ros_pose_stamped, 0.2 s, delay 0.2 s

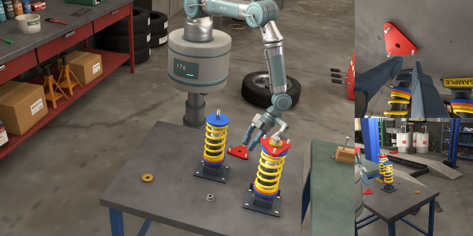R 390 457 72, 42 -30 -86, 54 84 -3, 27. Base. Camera 1631 728 972, -76 -39 -53, -48 88 3
pose: {position: {x: 0.3896, y: 0.4574, z: 0.0715}, orientation: {x: 0.268, y: 0.926, z: -0.091, w: 0.251}}
gripper: {position: 0.0269}
base: {forward: 0.0000, left: 0.0000, turn_left: 0.000}

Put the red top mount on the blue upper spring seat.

pose: {position: {x: 0.3932, y: 0.4589, z: 0.0628}, orientation: {x: 0.267, y: 0.926, z: -0.091, w: 0.251}}
base: {forward: 0.0000, left: -0.0001, turn_left: 0.000}
